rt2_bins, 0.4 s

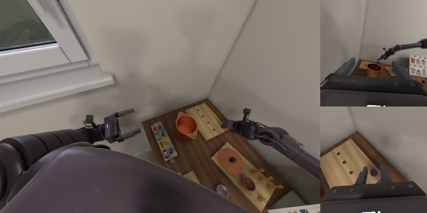R 605 -235 87, 63 12 -76, 19 -98 0, 35. L 291 229 286, 73 -69 4, -69 -72 11, 110. Base. Camera 121 30 698, 55 25 -80, 41 -91 0

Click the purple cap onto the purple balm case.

0 127 128 116 128 128 128 173 128 128 128 128 128 128 0 128 128 128
